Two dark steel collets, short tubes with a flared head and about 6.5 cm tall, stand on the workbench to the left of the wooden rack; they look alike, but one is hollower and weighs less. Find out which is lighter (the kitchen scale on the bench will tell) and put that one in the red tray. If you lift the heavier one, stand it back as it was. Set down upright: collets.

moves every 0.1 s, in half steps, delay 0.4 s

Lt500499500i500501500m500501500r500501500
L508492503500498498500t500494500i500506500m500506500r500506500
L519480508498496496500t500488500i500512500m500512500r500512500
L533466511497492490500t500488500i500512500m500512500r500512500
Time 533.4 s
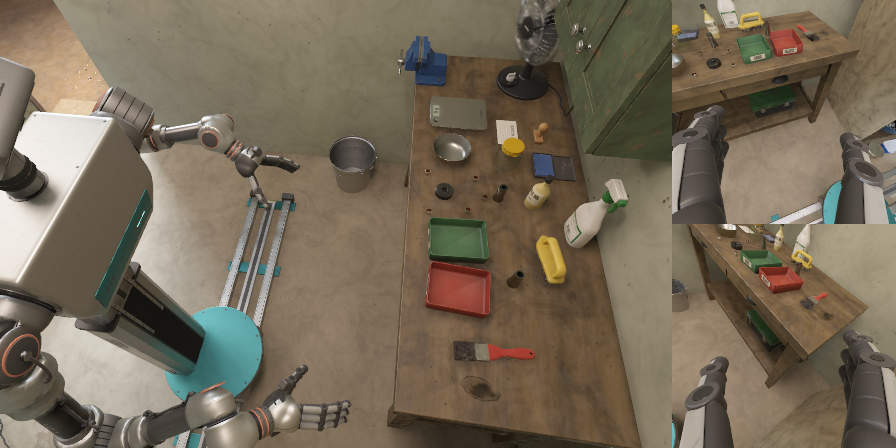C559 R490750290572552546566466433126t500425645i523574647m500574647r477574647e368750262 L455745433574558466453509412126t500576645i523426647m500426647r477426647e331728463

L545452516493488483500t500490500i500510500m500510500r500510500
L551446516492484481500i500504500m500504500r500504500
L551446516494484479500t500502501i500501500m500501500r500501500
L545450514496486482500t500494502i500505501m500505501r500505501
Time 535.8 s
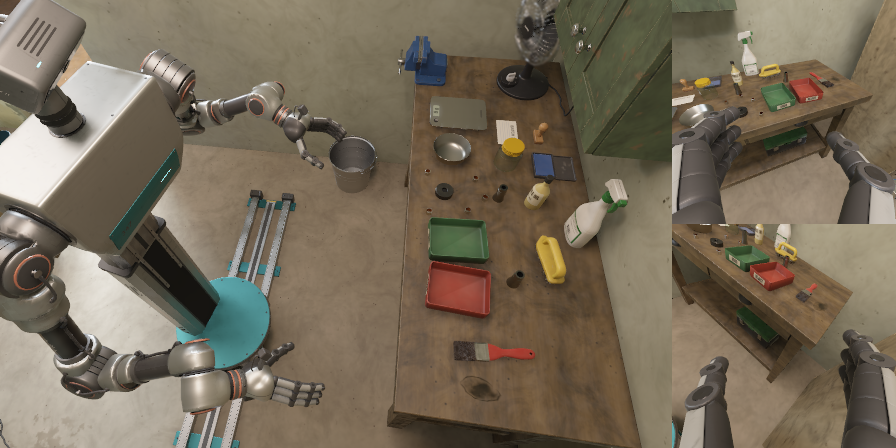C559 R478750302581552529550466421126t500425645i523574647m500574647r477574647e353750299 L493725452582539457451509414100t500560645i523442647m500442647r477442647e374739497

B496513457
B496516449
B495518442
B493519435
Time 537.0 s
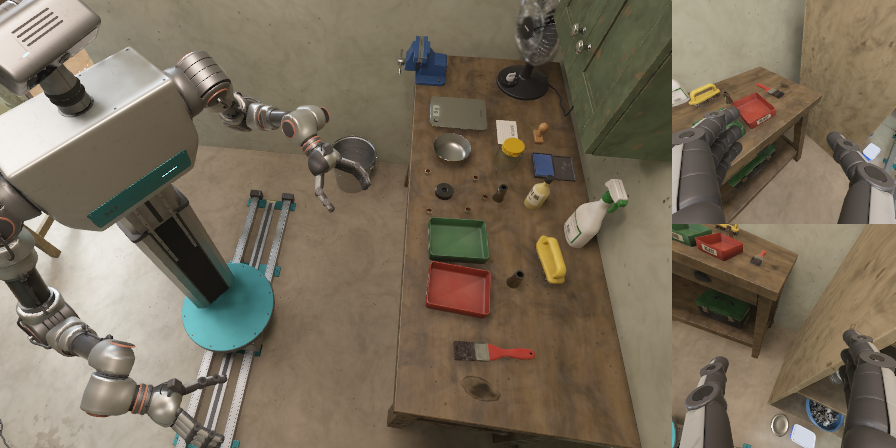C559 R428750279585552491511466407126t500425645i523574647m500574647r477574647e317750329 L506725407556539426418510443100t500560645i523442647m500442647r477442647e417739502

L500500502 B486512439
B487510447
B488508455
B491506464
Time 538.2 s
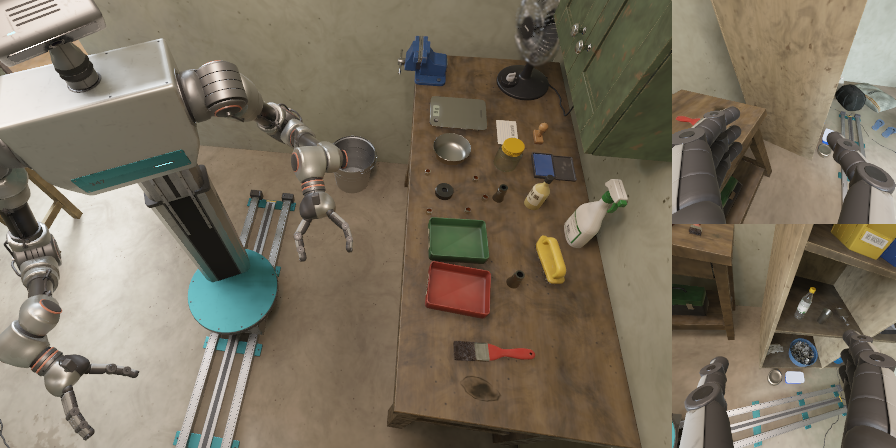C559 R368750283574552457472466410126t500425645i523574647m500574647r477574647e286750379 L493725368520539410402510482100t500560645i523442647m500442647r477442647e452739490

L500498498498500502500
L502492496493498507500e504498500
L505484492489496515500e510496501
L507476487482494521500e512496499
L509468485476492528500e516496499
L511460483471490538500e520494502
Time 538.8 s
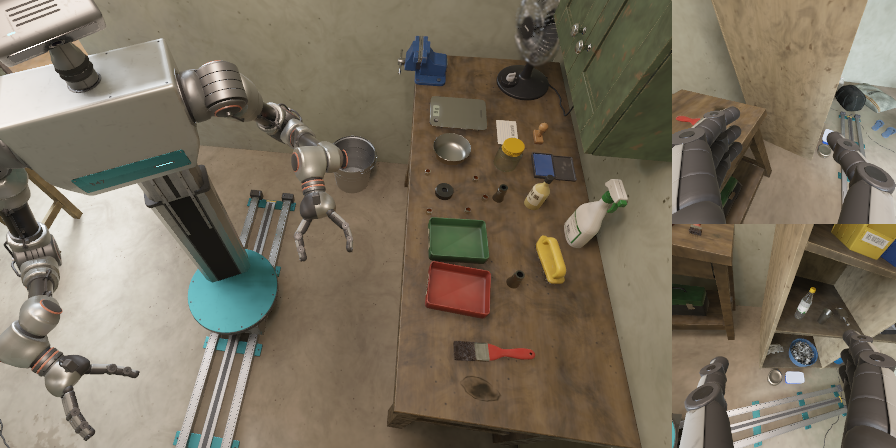C559 R368750283574552457472466410126t500425645i523574647m500574647r477574647e287750378 L493725368520538410402509482100t500560645i523442647m500442647r477442647e452739490

L517452483466490545500e522494500
L525446484459490553500e524492500
L535438487455488562500e528490500
L545434492452488570500e530488499
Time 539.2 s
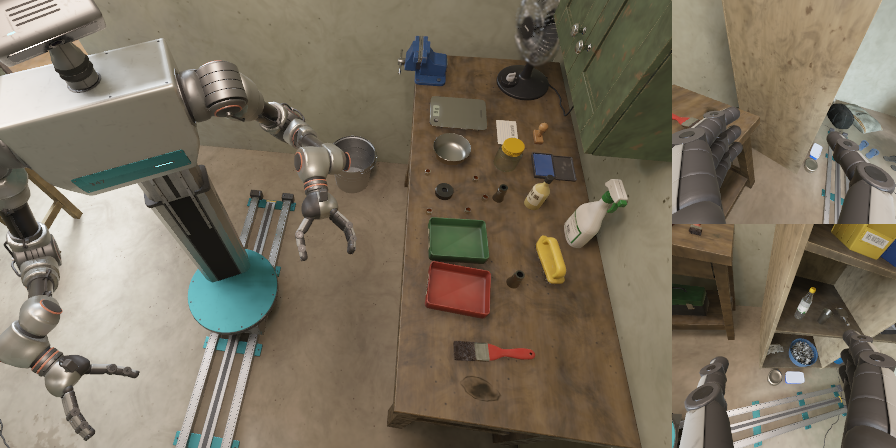C559 R368750283574552457472466410126t500425645i523574647m500574647r477574647e287750378 L494720366519531407402495479100t500560645i523442647m500442647r477442647e455738490

L556434497449488576500e534486497
L570434502445488584500e536486497
L584436509440488589500e537484495
L599444518436488593500e539484495
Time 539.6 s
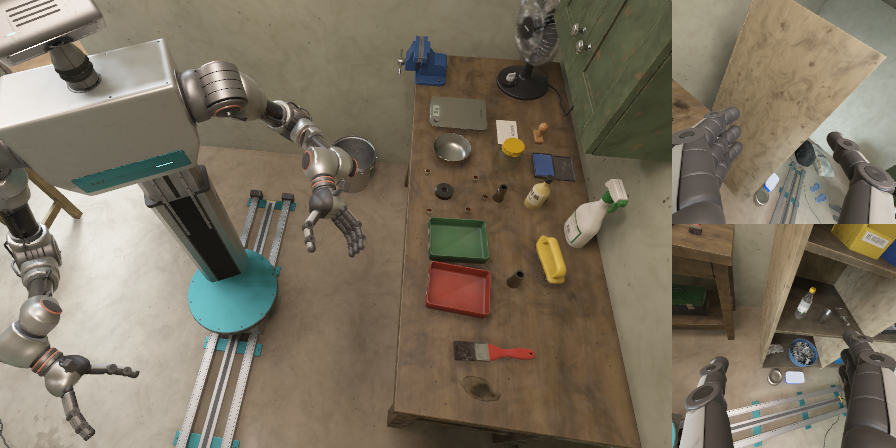C559 R368750283574552457472466410126t500425645i523574647m500574647r477574647e287750378 L500707362519508402418446480100t500560645i523442647m500442647r477442647e462736489

L614454528432488597500
L627466537428486598500e541480491
L639482548424484598500e547472496
L650496559420480598500e547472492
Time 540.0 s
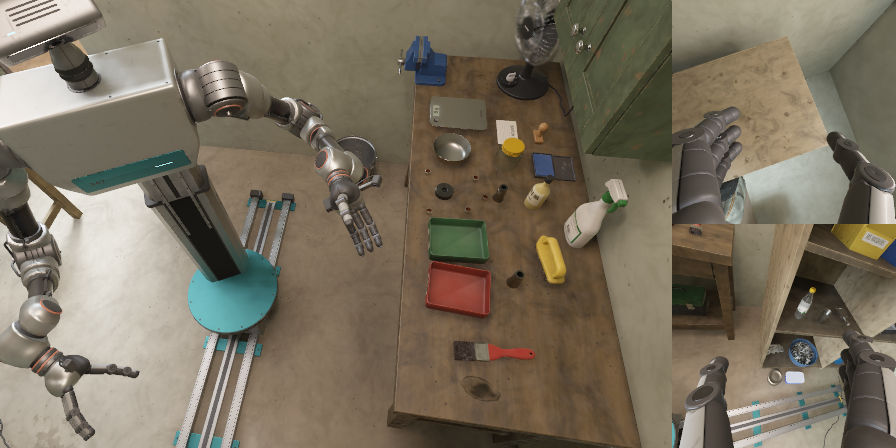C559 R368750283574552457472466410126t500425645i523574647m500574647r477574647e287750379 L513693362528486405461408502100t500560645i523442647m500442647r477442647e470732489

L657508569414476593500e547472486
L660518582410472587500e548472482
L663524594405466580500e550474476
L664526606400460572500e551474466
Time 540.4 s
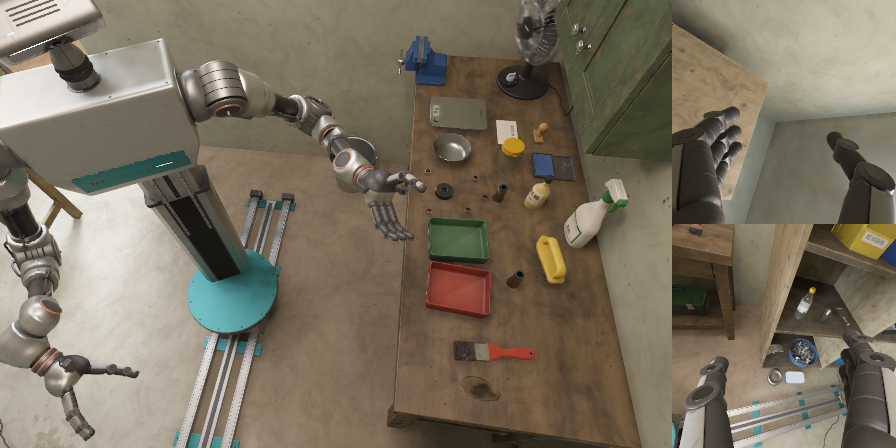C559 R368750283574552457472466410126t500425645i523574647m500574647r477574647e287750378 L544683371557468425534426558100t500560645i523442647m500442647r477442647e480728487

L661524616392456565500e552474460
L652522627387452557500e550474454
L639522634384450548500e548474450
L621526635382446542500e546472450
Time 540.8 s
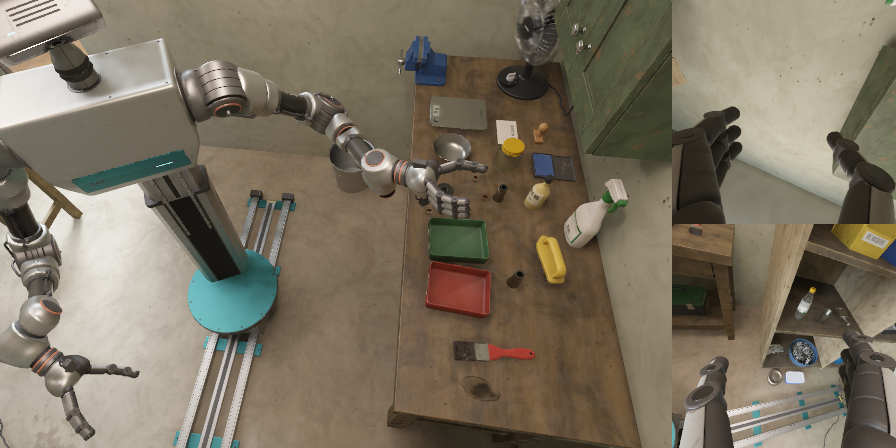C559 R368750283574552457472466410126t500425645i523574647m500574647r477574647e287750378 L580686389588477460544510589100t500560645i523442647m500442647r477442647e490722483

L598532629383444536500e544468452
L575540617385444531500e540466457
L554546601389444529500e535466461
L535548583398444526500e533466465
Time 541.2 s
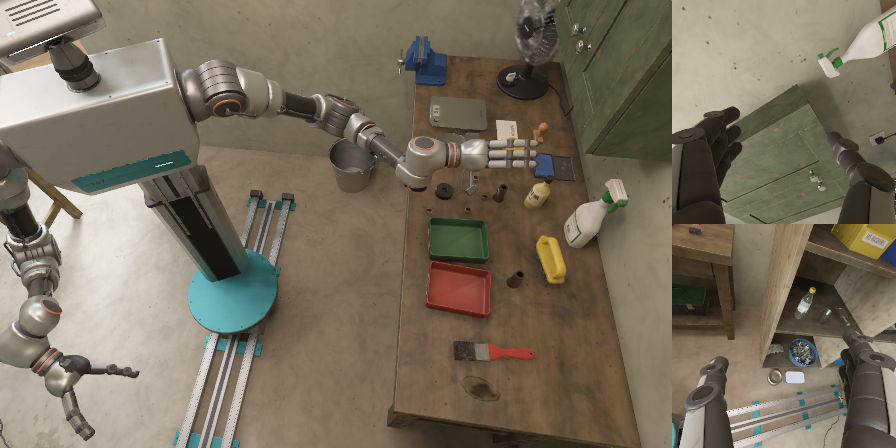C559 R368750283574552457472466410126t500425645i523574647m500574647r477574647e287750379 L610691414600499498502580560100t500560645i523442647m500442647r477442647e501716474

L521550562408448524500e529466470
L510546545418452523500e524468476
L501542530428454520500e520470482
L497536518438460519500e517472485
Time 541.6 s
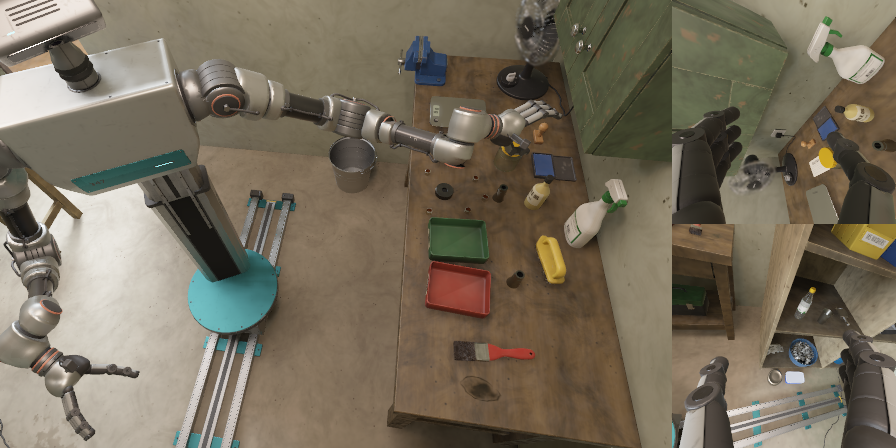C559 R368750283574552457472466410126t500425645i523574647m500574647r477574647e287750379 L631702444588541524471587459100t500560645i523442647m500442647r477442647e509709465

L495530510448468518500e513476487
L496522504459474515500e511480491
L494516501469480511500e508486495
L496510500479488506500e504494496
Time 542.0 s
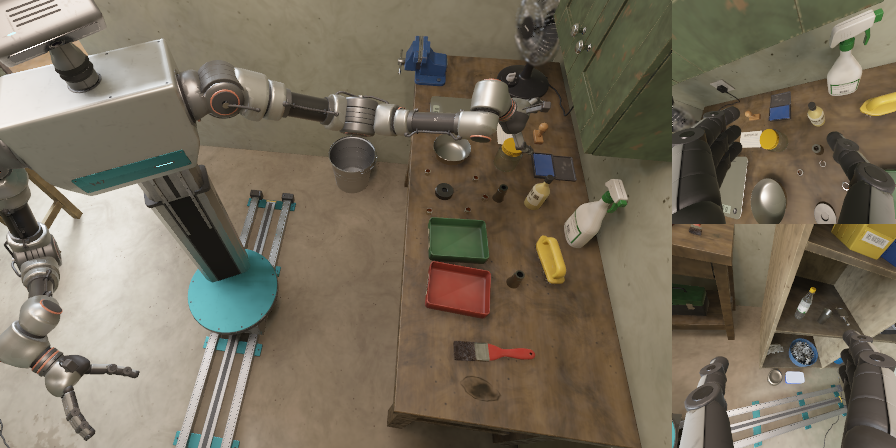C559 R368750283574552457472466410126t500425645i523574647m500574647r477574647e287750378 L634713455570569518487537408100t500560645i523442647m500442647r477442647e515702459

L498504500490494503500e502496498
hold
L500500500
hold
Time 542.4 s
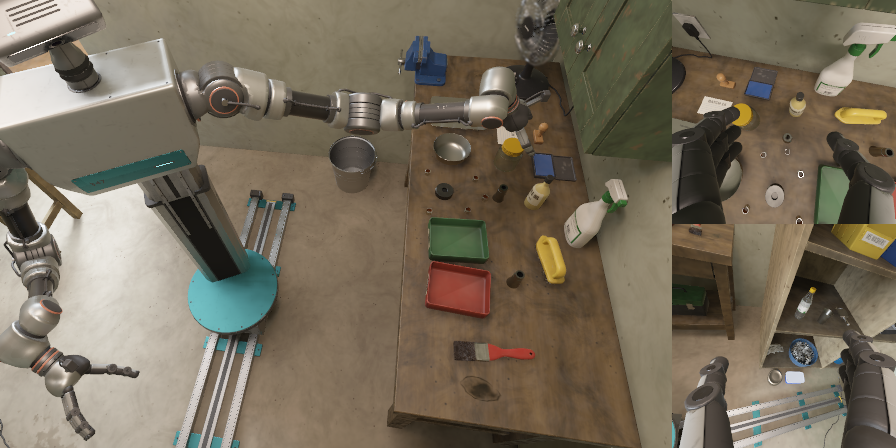C559 R368750283574552457472466410126t500425645i523574647m500574647r477574647e287750378 L633718456560580507503507400100t500560645i523442647m500442647r477442647e517698457

hold
R500502500 L500502500
R500508500e500508500 L500508500e500506500
R500520500e500522500 L500520500e502518500
R500532500e500534500 L500530500e502530500
R500540500e500540500 L500540500e500538500
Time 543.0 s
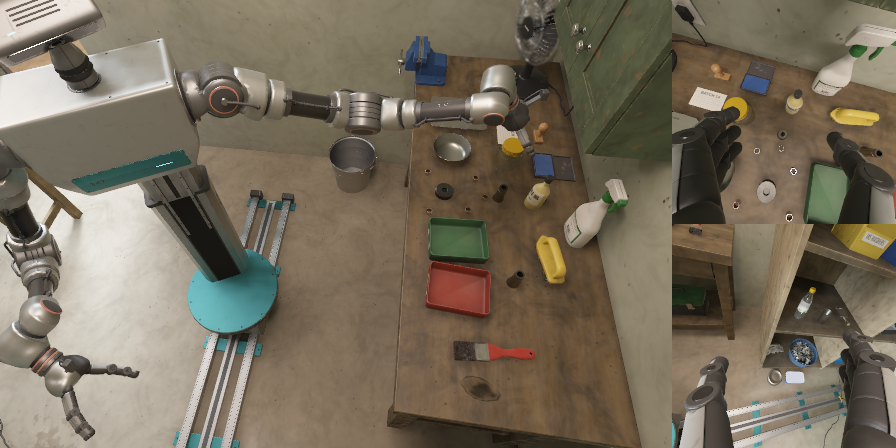C559 R368750283574552457472466410126t500425645i523574647m500574647r477574647e287750378 L632719456558581504508500400100t500560645i523442647m500442647r477442647e517698457

R500548500e500540502 L500548500e498544498
R500548500e500540502 L500548500e498542498
R500542500e500540500 L500542500e500538500
R500538500e500540500 L500540500e500538500
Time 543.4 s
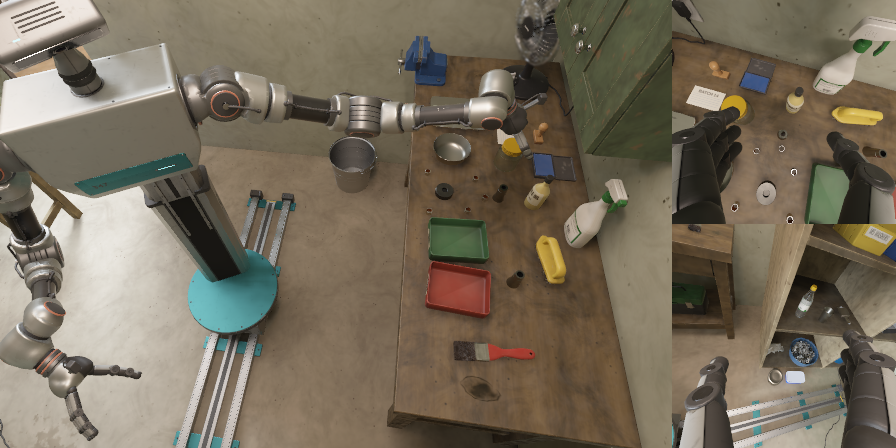C559 R368755283574552457472466410126t500425645i523574647m500574647r477574647e287754379 L632724456558581504508500400100t500560645i523442647m500442647r477442647e517702457

R500540500e500540500 L500540500e500538500
R500538500e500540498 L500538500e500538500
R500538500e500540498 L500538500e500538500
R500540500e500540500 L500540500e500538500
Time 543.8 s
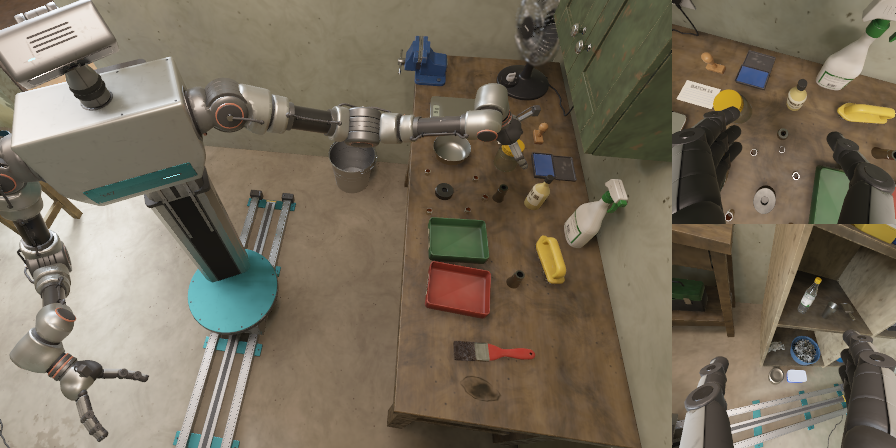C559 R368764283574552457472466410126t500425645i523574647m500574647r477574647e287763379 L632733456558581504508500400100t500560645i523442647m500442647r477442647e517711457

R500538500e500540500 L500538500e500538500
R500538500e500540498 L500538500e502538500
R500540500e500540500 L500540500e500540500
R500540500e500540500 L500540500e500538498
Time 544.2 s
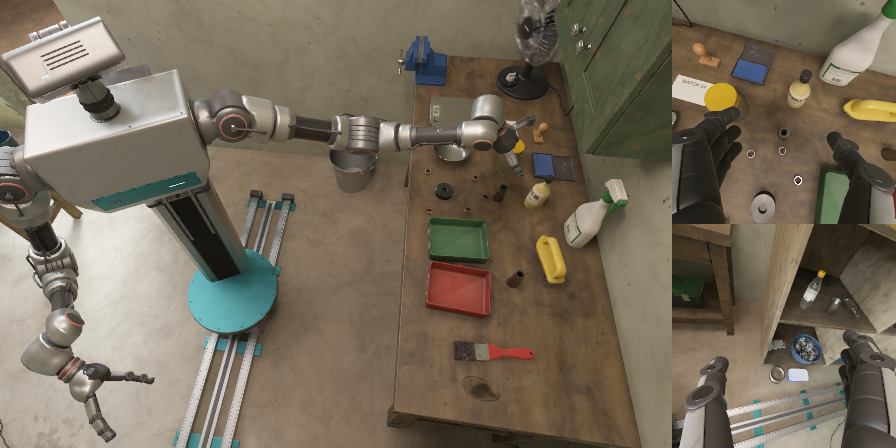C559 R368774283574552457472466410126t500425645i523574647m500574647r477574647e287772379 L632743456558581504508500400100t500560645i523442647m500442647r477442647e517720457

R500538500e500540500 L500538500e500538498
R500540500e500540500 L500540500e500538500
R500538500e500540498 L500538500e500538500
R500534500e500540498 L500534500e502538500
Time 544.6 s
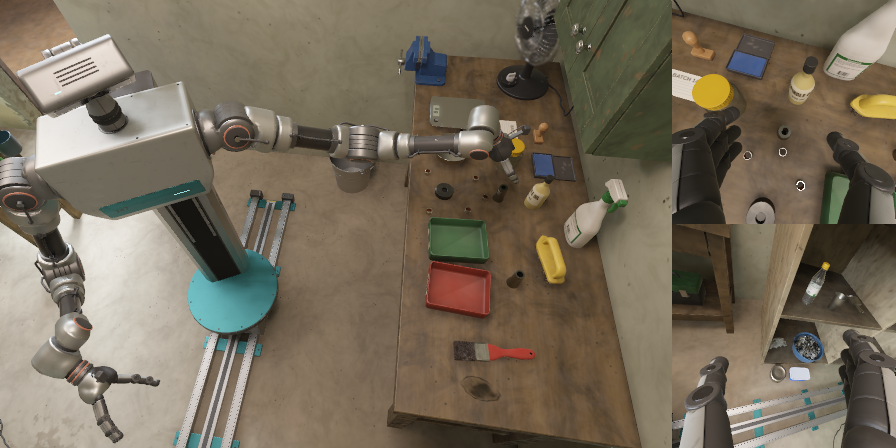C559 R368783283574552457472466410126t500425645i523574647m500574647r477574647e286781379 L632752456558581504508500400100t500560645i523442647m500442647r477442647e517729457

R500528500e501540494 L500528500e502534502
R500520500e500528496 L500520500e502524502
Re500512498
hold
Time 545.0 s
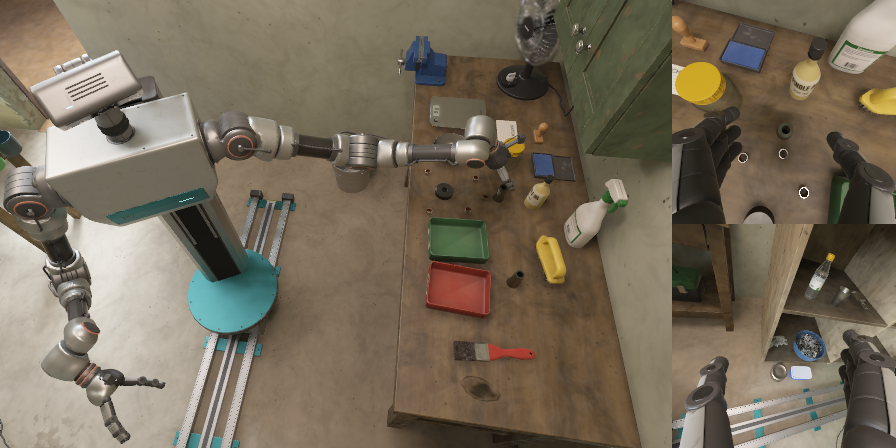C559 R368790283574552457472466410126t500425645i523574647m500574647r477574647e287790379 L632760456558581504508500400100t500560645i523442647m500442647r477442647e517738457

hold
hold
hold
L500514498500500498500t500494500i500505500m500505500r500505500
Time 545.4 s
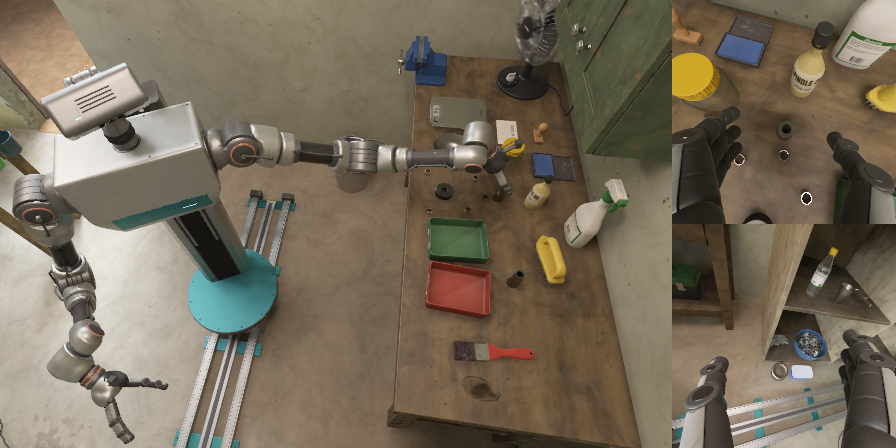C559 R368796283574552457472466410126t500425645i523574647m500574647r477574647e287796378 L632765456558581504508500400100t500560645i523442647m500442647r477442647e517743457

L502524496501500494500t500488500i500510500m500510500r500510500
L504528496501500492500t500488500i500511500m500511500r500511500
L504530496501500492500i500511500m500511500r500511500
L504530496501500490500t500495500i500511500m500511500r500511500
L502530496501502490500t500496500i500511500m500511500r500511500
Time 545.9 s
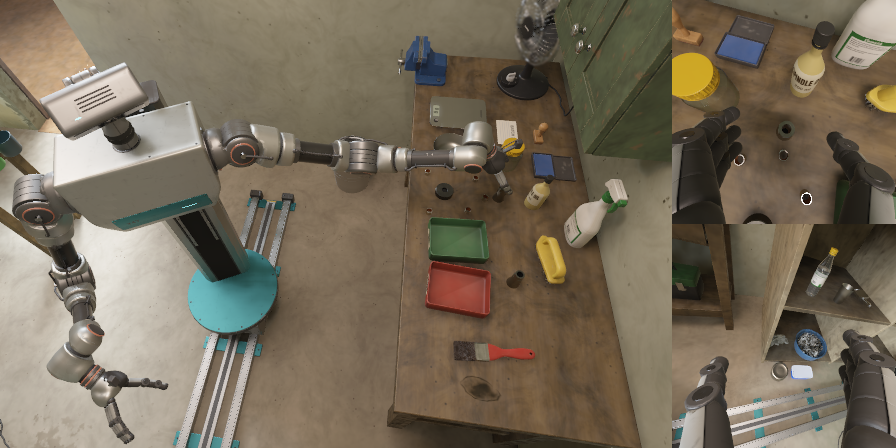C559 R368796283574552457472466410126t500425645i523574647m500574647r477574647e287796378 L632766455559581504508500400098t500559645i523443647m500443647r477443647e517744457

L504530498t500494500i500512500m500512500r500512500
L504530498500500496500t500492500i500505500m500505500r500505500
L504528498t500491500i500505500m500505500r500505500
L506528499t500490500i500504500m500504500r500504500
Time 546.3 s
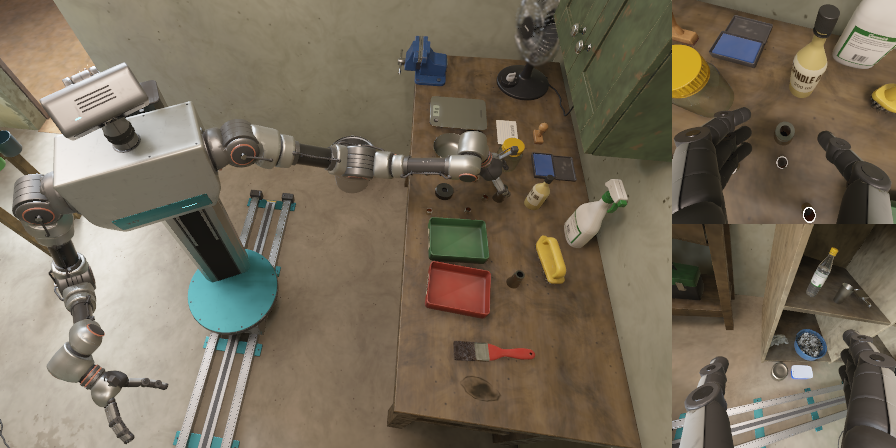C559 R368796283574552457472466410126t500425645i523574647m500574647r477574647e287796378 L633772455564577505508500400075t500549645i523456647m500456647r477456647e514750457

L506526501t500498499i500503499m500503499r500503499
L504524500t500491499i500508499m500508499r500508499
L502514500t500496500i500501500m500501500r500501500
Lt500494499i500502500m500502500r500502500
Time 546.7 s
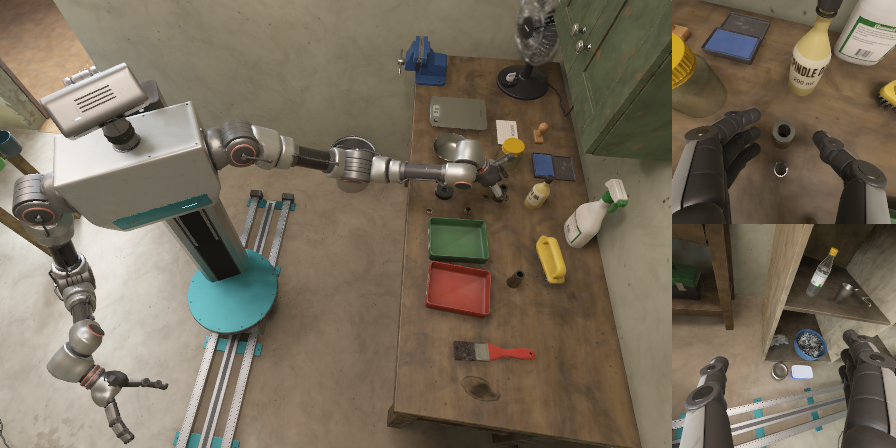C559 R368796283574552457472466410126t500425645i523574647m500574647r477574647e287796378 L634779454566575505507500400059t500542645i523465647m500465647r477465647e513753456

Lt500498500i500498500m500498500r500498500
hold
Lt500492500i500507500m500508500r500507500
Lt500489500i500507500m500511498r500507500
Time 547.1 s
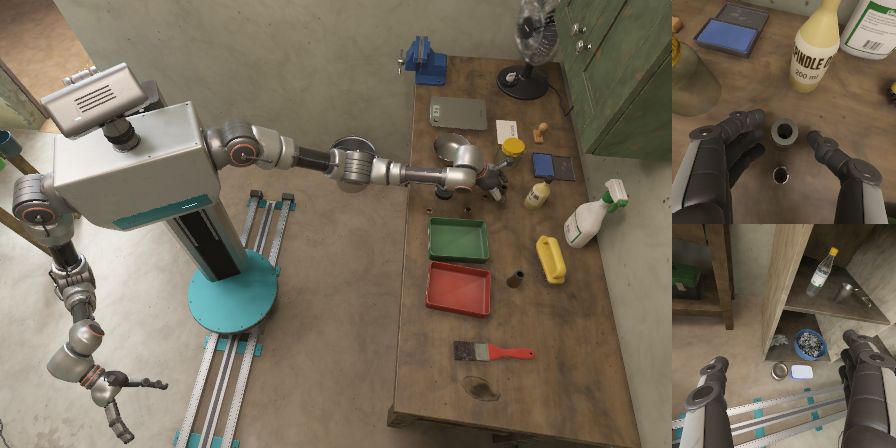C559 R368796283574552457472466410126t500425645i523574647m500574647r477574647e287796378 L635783454566575505507500400046t500535645i523471646m500471646r477471646e513753455

Lm500511498
Lm500511498
Lm500509498
Lt500498500m500509498
Lt500496500m500509498
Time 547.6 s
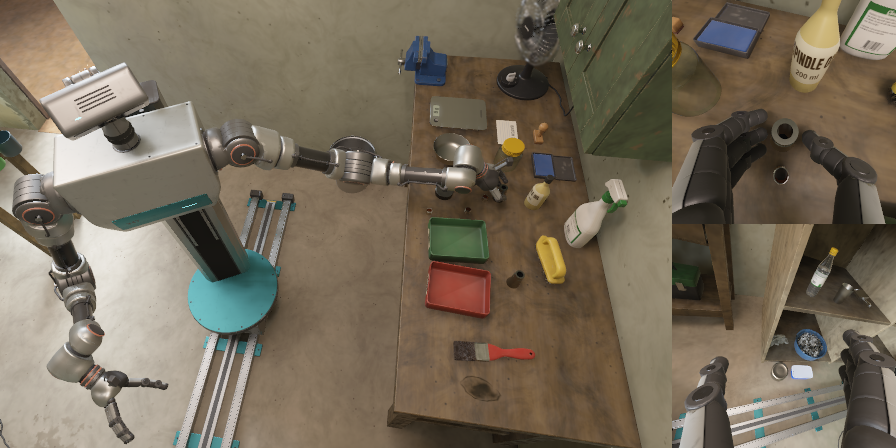C559 R368796283574552457472466410126t500425645i523574647m500574647r477574647e287796378 L635783454566575505507500400039t500530645i523473646m500473646r477473646e513753455

Lt500494500m500509498
Lt500491500
Lt500489499
Lt500488497
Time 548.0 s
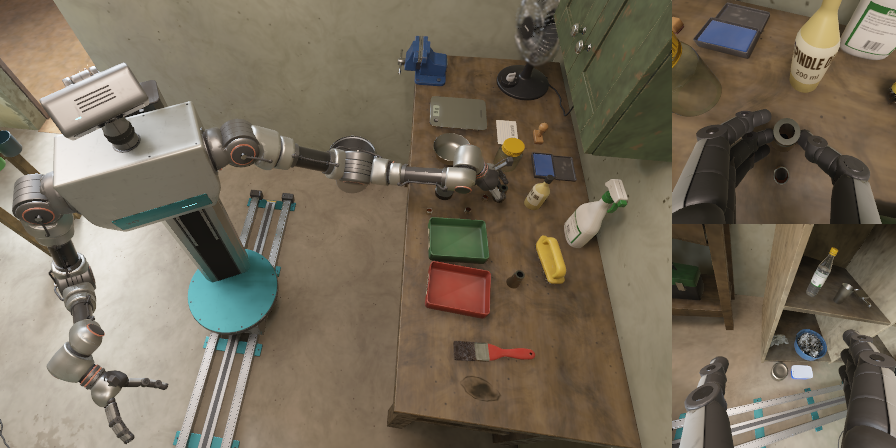C559 R368796283574552457472466410126t500425645i523574647m500574647r477574647e287796378 L635783454566575505507500400023t500524645i523477646m500482645r477477646e513753455

Lt500488496
hold
hold
L500502500
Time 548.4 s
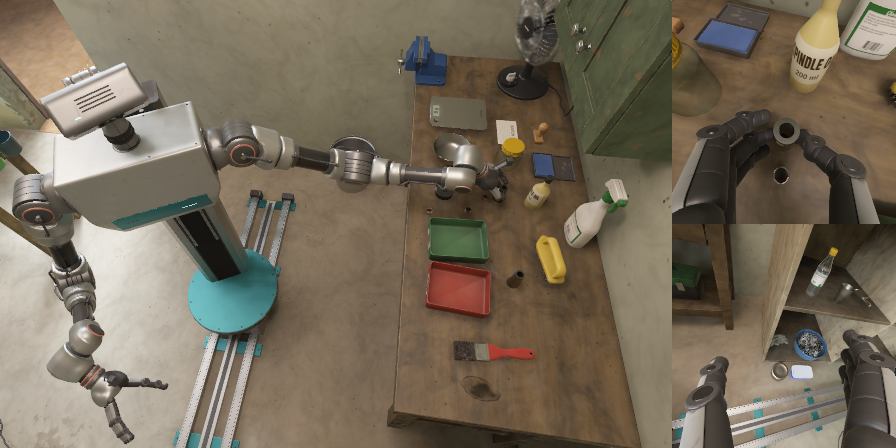C559 R368796283574552457472466410126t500425645i523574647m500574647r477574647e287796378 L635783454566575505507500400022t500522646i523477646m500482646r477477646e513753455

L500492500
L500472500
L500444500
L498422502500498500500e511474513
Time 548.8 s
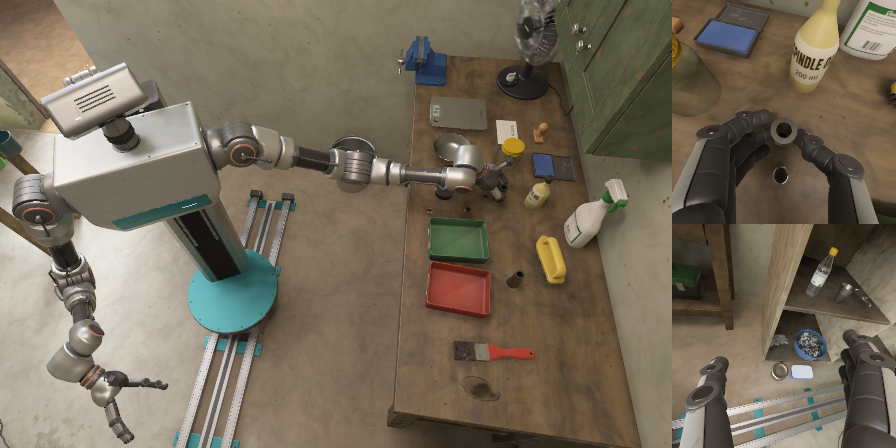C559 R368796283574552457472466410126t500425645i523574647m500574647r477574647e287796379 L635783454566575505507500400022t500520646i523477646m500480646r477477646e513753455

L491412517500496500500
L478418542500494500500
L468436566500490500500
R500500500 L461460581500488500500
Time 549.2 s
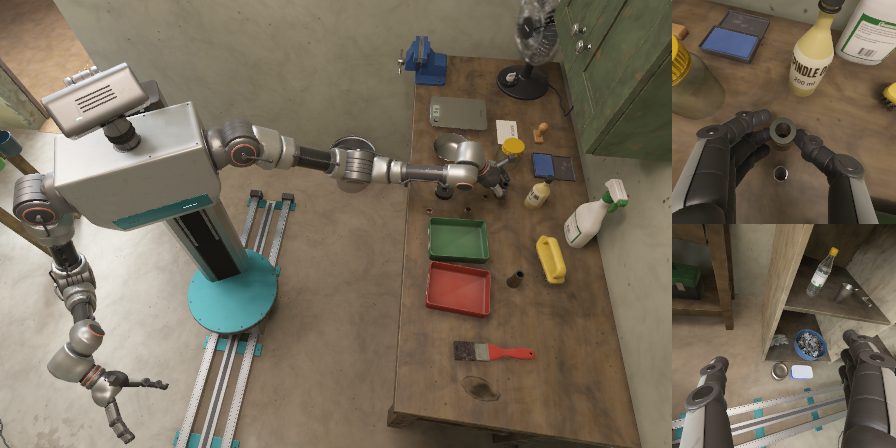C559 R368796283574552457472466410126t500425645i523574647m500574647r477574647e287796378 L635779454566575505507500400022t500519645i523477646m500480647r477477646e513752455

L456480591500486500500
L456492593502484500500e476526528
L456498593502484500500e478524528
L456500595502482500500e478522524
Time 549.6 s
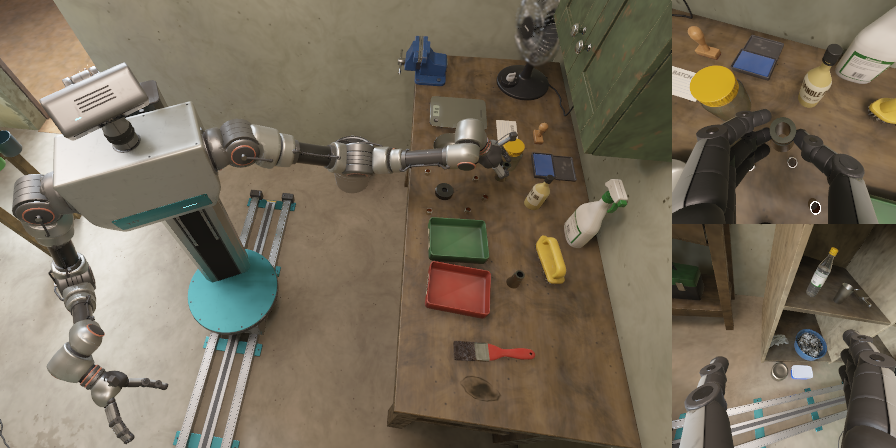C559 R368796283574552457472466410126t500425645i523574647m500574647r477574647e287796379 L632762461566575507511500401022t500519645i523477646m500480647r477477646e514749460

L460502597500482500500e482514523
L466502597500482500500e486506523
L474500600502482500500e494496526
L484500601502482500500e500486526
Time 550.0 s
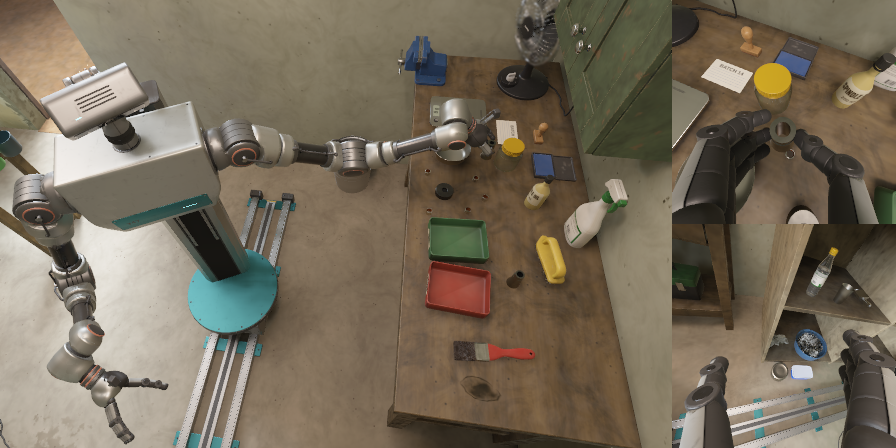C559 R368796283574552457472466410126t500425645i523574647m500574647r477574647e287796378 L622758480565574514521500402022t500519645i523477646m500480647r477477646e509755466

L489498601502482500500e504476526
L493498604502482500500e508470527
L497498604502484500500e510462527
L499500602502486500500e512454529
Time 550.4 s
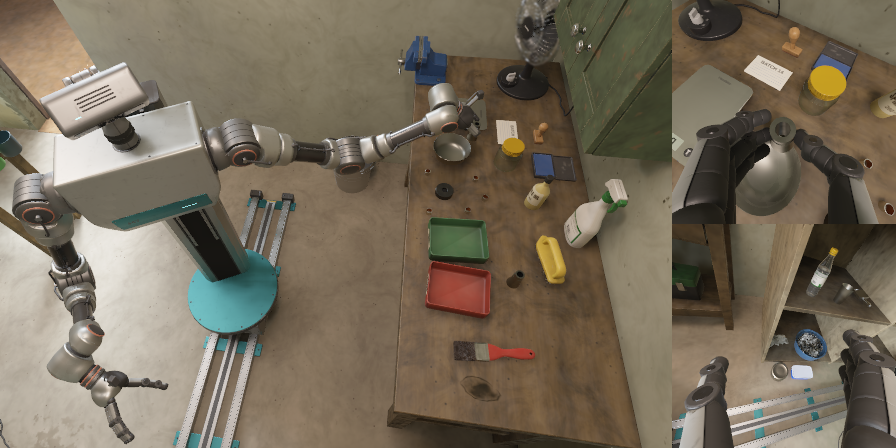C559 R368796283574552457472466410126t500425645i523574647m500574647r477574647e287796378 L614758502563574522534499406022t500519645i523477646m500480647r477477646e506756471

L499500602502486500500
L499502604502486500500
L500516596502490498500
L501538584502494498500
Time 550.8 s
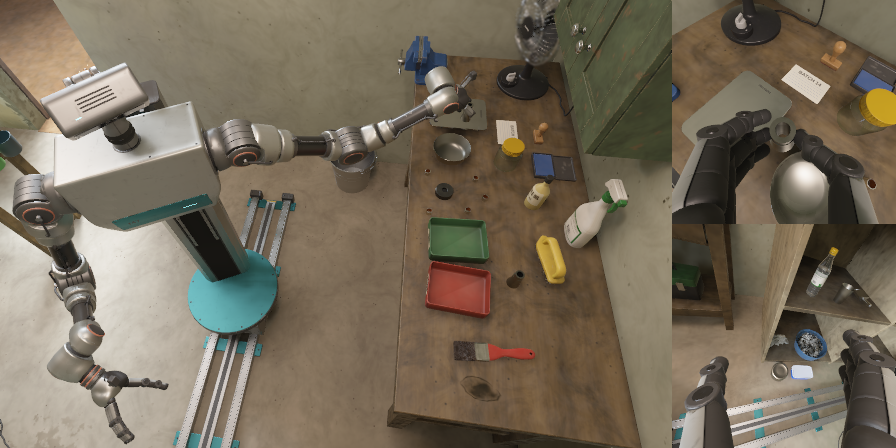C559 R368796283574552457472466410126t500425645i523574647m500574647r477574647e287796378 L612758528559575531546500411022t500519645i523477646m500480647r477477646e508749477

L499556560
L499562532
L499558514
L500544502500498500500e506482497
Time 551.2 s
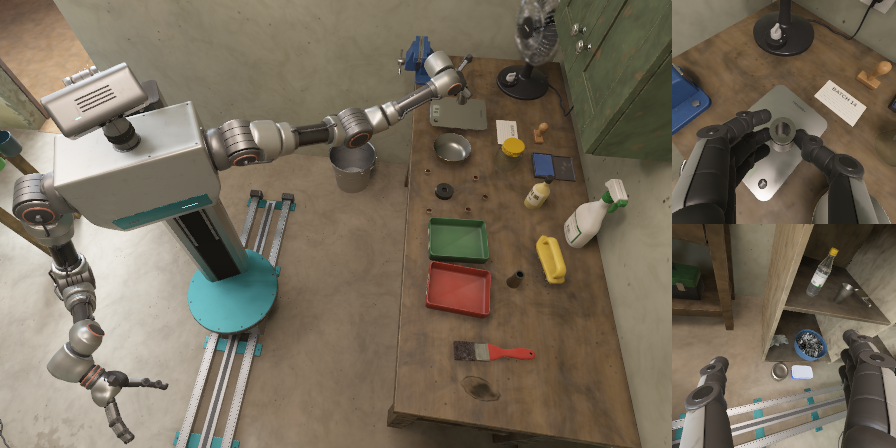C559 R368796283574552457472466410126t500425645i523574647m500574647r477574647e287796378 L612760550556575536554500416022t500519645i523477646m500480647r477477646e511735483

L500528502500498500500
L498510502
hold
hold
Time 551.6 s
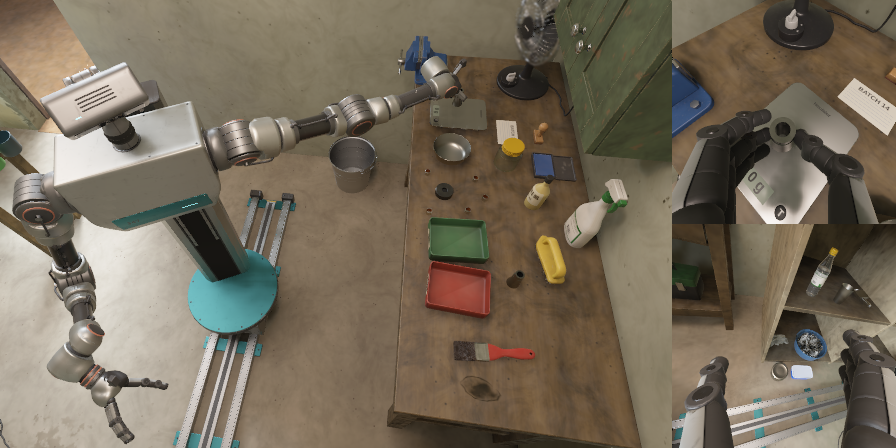C559 R368796283574552457472466410126t500425645i523574647m500574647r477574647e287796378 L612773559556574537555500416022t500519645i523477646m500480647r477477646e513726485

L500498500
hold
hold
L491498511500498500500e493510509
